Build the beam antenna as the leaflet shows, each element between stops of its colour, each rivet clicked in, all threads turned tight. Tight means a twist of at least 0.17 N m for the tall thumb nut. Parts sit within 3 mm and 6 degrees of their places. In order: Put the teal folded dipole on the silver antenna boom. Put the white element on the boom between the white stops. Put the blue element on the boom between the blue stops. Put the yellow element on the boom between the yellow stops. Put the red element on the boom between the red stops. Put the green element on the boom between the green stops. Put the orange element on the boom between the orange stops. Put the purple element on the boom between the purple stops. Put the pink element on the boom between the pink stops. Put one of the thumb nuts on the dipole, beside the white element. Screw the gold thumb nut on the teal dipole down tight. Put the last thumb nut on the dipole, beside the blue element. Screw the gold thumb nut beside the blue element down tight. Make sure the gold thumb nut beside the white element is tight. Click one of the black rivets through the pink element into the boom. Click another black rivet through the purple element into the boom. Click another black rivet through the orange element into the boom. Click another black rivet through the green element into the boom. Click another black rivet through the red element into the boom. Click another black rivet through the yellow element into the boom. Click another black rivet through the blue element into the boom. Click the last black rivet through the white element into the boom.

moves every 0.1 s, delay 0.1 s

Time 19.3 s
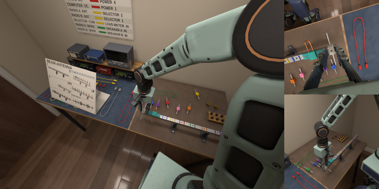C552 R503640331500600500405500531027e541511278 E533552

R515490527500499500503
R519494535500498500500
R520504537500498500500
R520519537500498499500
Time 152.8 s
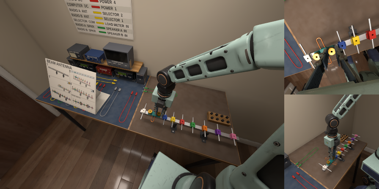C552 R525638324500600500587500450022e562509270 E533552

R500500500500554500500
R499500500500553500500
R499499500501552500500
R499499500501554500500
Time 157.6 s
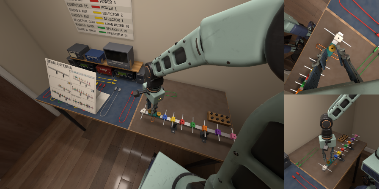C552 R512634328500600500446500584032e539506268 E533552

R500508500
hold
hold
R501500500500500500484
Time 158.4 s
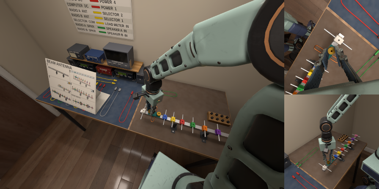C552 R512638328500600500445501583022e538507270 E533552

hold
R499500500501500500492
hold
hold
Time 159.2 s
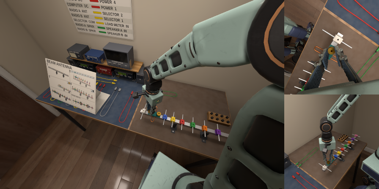C552 R512638328500600500452500588022e538507270 E533552

hold
R499500500500509501500
R499500500500516501500
R499500500500512500500
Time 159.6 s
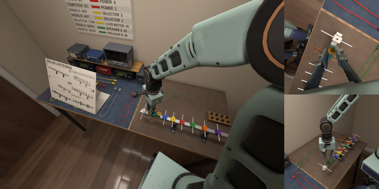C552 R512638328500600500461500592022e537507270 E533552

hold
hold
R499500500500501501510
hold
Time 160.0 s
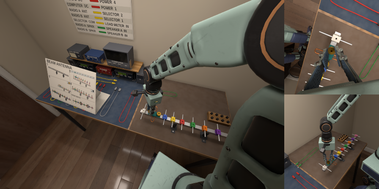C552 R512638328501600500467500594022e537507270 E533552

R500500500500501500500
hold
R500498500
R500492500
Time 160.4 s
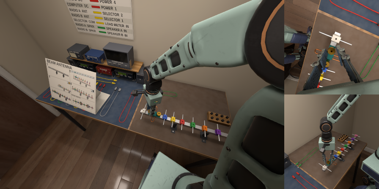C552 R512638328500600500468500595032e537507270 E533552

R502486500
R511487500500497500500
R523491499500495500487
R537495497500492500500
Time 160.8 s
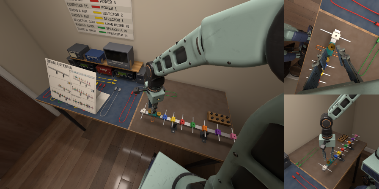C552 R515633328500600500465500594032e538505266 E533552

R549497497500490500500
R554499497500489500500
R555500497500489499500
R554500496500488499500
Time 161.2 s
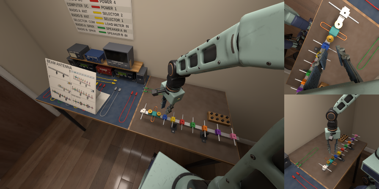C552 R536632327499600501452499587030e544504261 E533552

R554500496499488499500
R556501496499488499500
R555502497500489499500
R555503497500489499500
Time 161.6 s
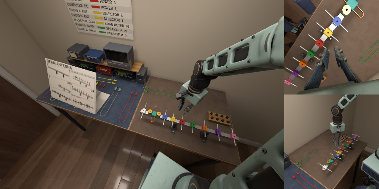C552 R560632325499600500437500578019e550503260 E533552

R555505497500488499500
R553508497500488499500
R555509496500489499500
R553511497500489499500
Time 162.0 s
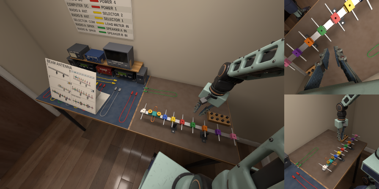C552 R584634324500600500425499566019e557505264 E533552

R552512497500488499500
R552513497500488499500
R554514496500489499500
R554515497500489499500
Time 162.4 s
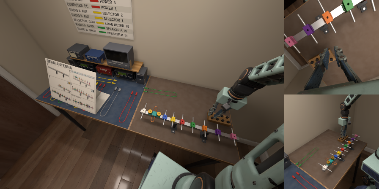C552 R607640323500600500414500552019e568510269 E533552

R553514497500489499500
R551513497500489499500
R549513497500489500500e534519502
R538510498501491500500
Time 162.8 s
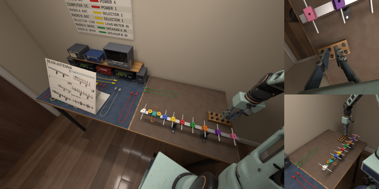C552 R630646322499600500407500537019e583517273 E533552

R525507498501495499500
R512503499
R504501500500499499500
hold
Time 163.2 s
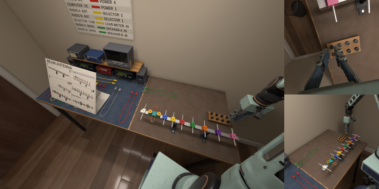C552 R639649321499600500405499530019e591523273 E533552

hold
R499507501
R500515501
R500519500
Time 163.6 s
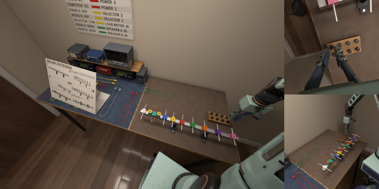C552 R639650322500600500405500530019e592523274 E533552

R500517500500501500500
R499514500
R500511501
R500506500
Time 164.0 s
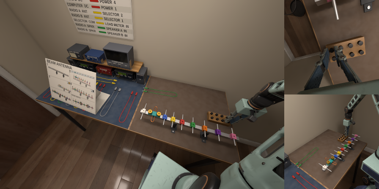C552 R639658322500600500405500531019e594527276 E533552

hold
hold
R500500500500500500481
hold
hold
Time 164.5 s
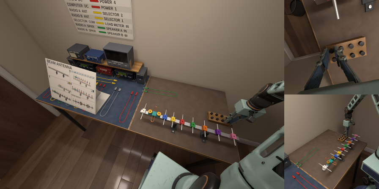C552 R639659322500600500405500531019e595527277 E533552

hold
hold
hold
hold
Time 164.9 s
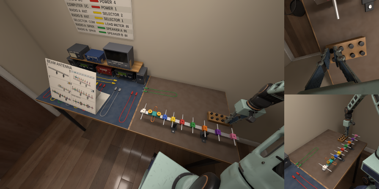C552 R639659322500600500405500531013e595528277 E533552

hold
R500489500
R499476500
R498463497
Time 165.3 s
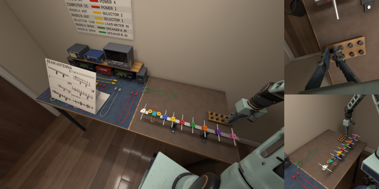C552 R639657322500600500405500531013e594527276 E533552

R497454494
R493451489
R489454484
R484462474
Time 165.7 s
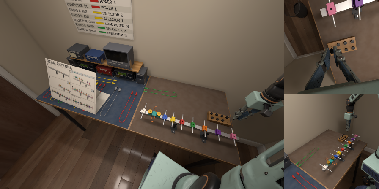C552 R637636318500600501405500531013e586517269 E533552

R478474465
R475488461
R474497459
R478504466
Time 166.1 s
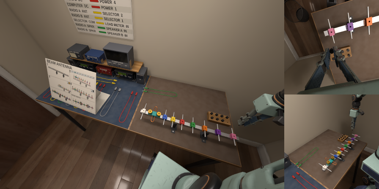C552 R627627303500600501405500531013e574507257 E533552

R484507474
R492509486
R497511495
R499508499
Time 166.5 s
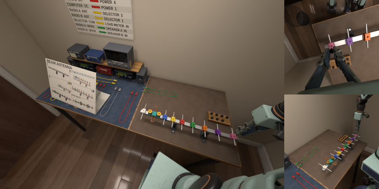C552 R621630294500600500405500531013e568504251 E533552

hold
hold
hold
R500504501
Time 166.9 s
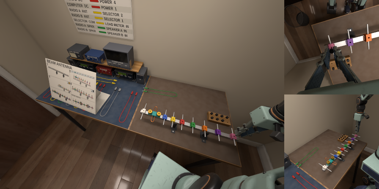C552 R621631294500600500405500531013e569505252 E533552

R500507501
R500509500
R501508500
R500509500
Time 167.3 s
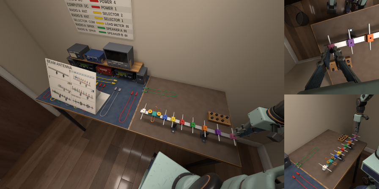C552 R621634294500600500405500531013e570505253 E533552

R500510500
R500510500
R500510500
R500510500
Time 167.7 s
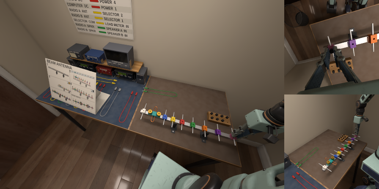C552 R621638294500600500405500531013e572506254 E533552

R500510500
R500512501
R500514501
hold
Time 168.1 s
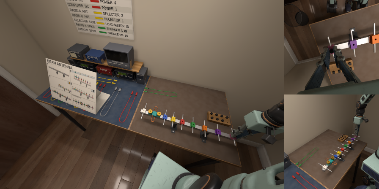C551 R622639294500600500405500531013e574507256 E533552

R500512501
R499505500
R499499500
R499497500
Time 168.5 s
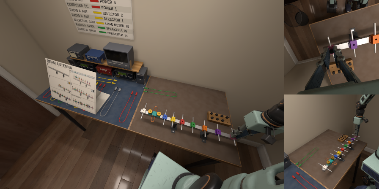C552 R621640294500600500405500531013e574507255 E533552

hold
hold
R500500500
hold
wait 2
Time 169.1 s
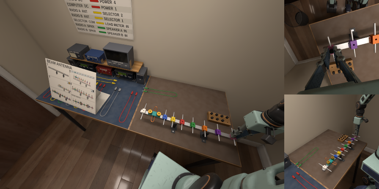C552 R621640294500600500405500531013e574507255 E533552

R499500500500500500510
R499500500500500500506
hold
R501500500
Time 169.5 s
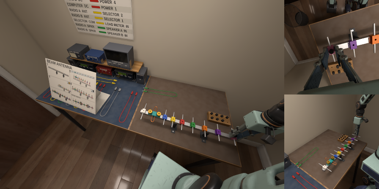C552 R621640294500600500405500531023e573507255 E533552

R501495500
R500482501
R502474505
R508475514
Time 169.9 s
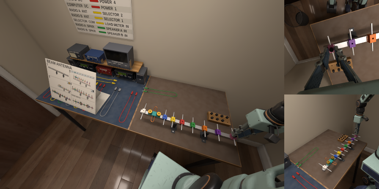C552 R621636294500600500405500531019e571506254 E533552

R514488525
R520506535
R523520540
R524527542
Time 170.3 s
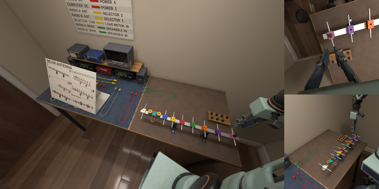C552 R627631304500600500405500531019e575508258 E533552

R523529540
R523530540
R521528536
R515521526
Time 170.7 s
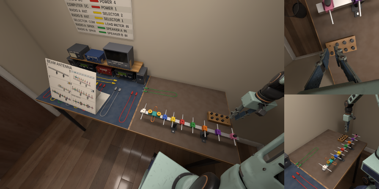C552 R638645324499600499405499531019e588520272 E533552

R510513517
R505506508
hold
hold
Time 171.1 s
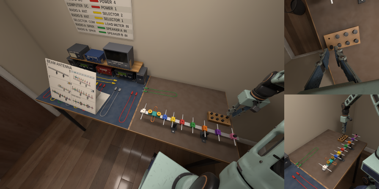C552 R641650330499600500405499531019e593528278 E533552

hold
R500507500
R500514500
R500517500
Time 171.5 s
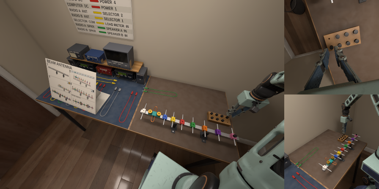C552 R641650330500600500405500531019e593528279 E533552

R500515500
R500513499
R500511500
R500506500
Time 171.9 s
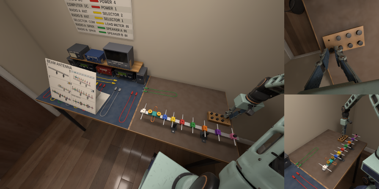C552 R641658330500600500405500531019e595531281 E533552

hold
hold
R500500500500500500480
hold
hold
